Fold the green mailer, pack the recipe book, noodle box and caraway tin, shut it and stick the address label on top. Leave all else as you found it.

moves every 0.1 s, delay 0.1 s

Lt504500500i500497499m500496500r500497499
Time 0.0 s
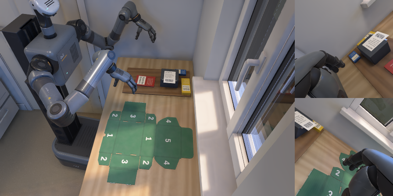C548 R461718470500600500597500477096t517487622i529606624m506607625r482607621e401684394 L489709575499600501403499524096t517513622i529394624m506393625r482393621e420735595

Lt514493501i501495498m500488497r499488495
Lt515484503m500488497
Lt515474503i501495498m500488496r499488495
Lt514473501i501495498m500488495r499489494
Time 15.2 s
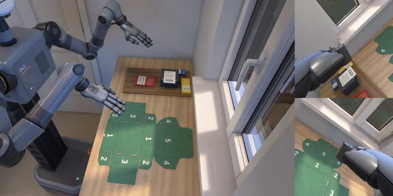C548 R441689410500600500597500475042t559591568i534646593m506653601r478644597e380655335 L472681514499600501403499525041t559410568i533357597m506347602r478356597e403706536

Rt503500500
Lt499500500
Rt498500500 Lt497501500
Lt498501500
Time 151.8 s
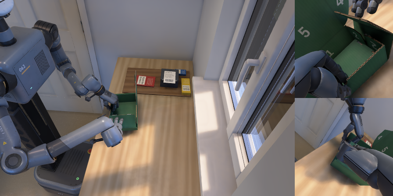C548 R451740401499600506497494600043t566591569i534645594m506655599r478644597e373689343 L439754458495600501401495511000t517461624i524447625m506449623r487451621e359722527

Rt498500500m500499501
Rt495500499m500496504
Rm500498502
R500500503499500500500t496500499m500498502 L499508500500500502500
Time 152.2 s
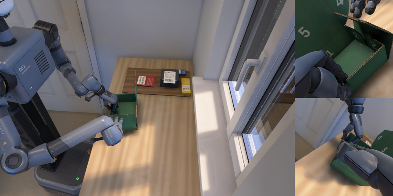C548 R451740401499600505497495600042t565591568i534645594m506654599r478644597e373689343 L439754458495600501401495511000t517461624i524447625m506449623r487451621e359722527

R500498506498500500500m500498502 L501508500500499503500
R501498509498500500500t500500501 L503508501500499503500
R501498510498500500500m500498502 L504508501500499504500
R501501512497500500500t502500500m500498502
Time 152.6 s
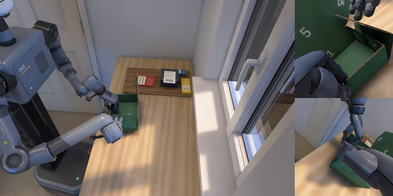C548 R450739404499600503498497600040t561591568i534645594m506651603r478644597e374689344 L440754458492600500401492510000t517461624i524447625m506449623r487451621e361723525

R501504515t502500500m500498502
R501508516498499500500m500498502
R501511515m500498502 Lr500503499
R500513513t502500500
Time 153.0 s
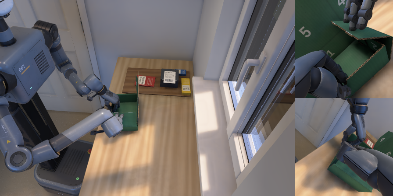C548 R450741409500600500497500600040t563591568i534645594m506649604r478644597e375690346 L440754458491600500401491510000t517461624i524447625m506449623r487451621e361723525

R500515511m500498502
R500517508
R501519504t501500500
R501519501t501500500
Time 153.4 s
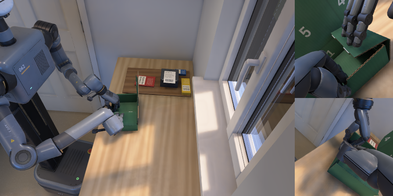C548 R450747414500600500497500600040t565591568i534645594m506649604r478644597e376692349 L440754458491600500401491510000t517462624i524447625m506449623r487451621e361723525

R501519499
R501514498
R500508499m500498502
Rm500498502
